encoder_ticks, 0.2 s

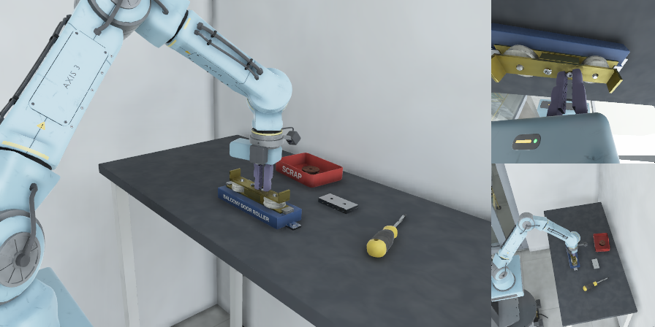R joints -31 40 -38 96 12 65 123, 586 58 63, -1 1 -100, 36 -93 -1, 9. Torso joints 433. Base. Camera 9 -577 412, 60 73 -33, 77 -63 1
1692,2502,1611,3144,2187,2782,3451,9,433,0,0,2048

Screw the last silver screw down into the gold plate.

1650,2523,1539,3154,2241,2795,3635,7,433,0,0,2048
